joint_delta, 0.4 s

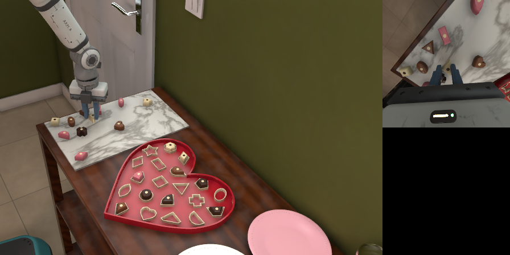R joints -18 32 122 0 26 -44, 479 133 832, 1 0 -100, 88 -47 0, 23. Torso joints 482. Base. Camera 270 -938 1657, 38 68 -63, 90 -43 8

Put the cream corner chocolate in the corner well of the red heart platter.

R602474502500523558498 B500500500
